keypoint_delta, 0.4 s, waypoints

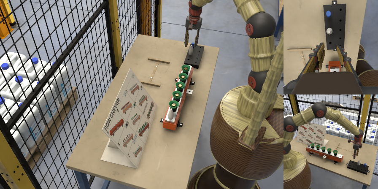R 286 1162 1558, -1 100 -1, 95 1 -31, 42. Base. Camera 2136, -2 72 69, 100 2 0

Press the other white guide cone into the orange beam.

R515521550500501503500501503 B500500500
